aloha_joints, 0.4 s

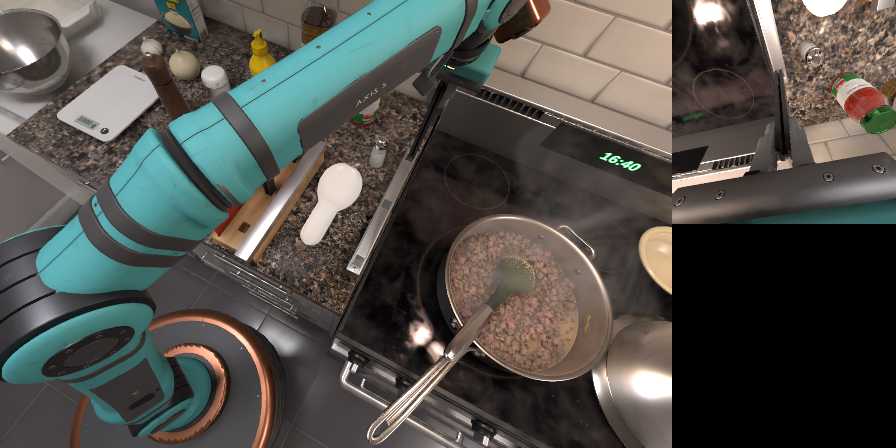R joints 25 15 66 7 84 -25, 786 -313 1125, 29 0 -96, 0 100 0, 15. Camera 297 -329 1512, 40 15 -90, 45 -89 5
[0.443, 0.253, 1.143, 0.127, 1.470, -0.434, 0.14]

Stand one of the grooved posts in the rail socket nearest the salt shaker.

[0.440, 0.256, 1.152, 0.128, 1.455, -0.433, 0.00]
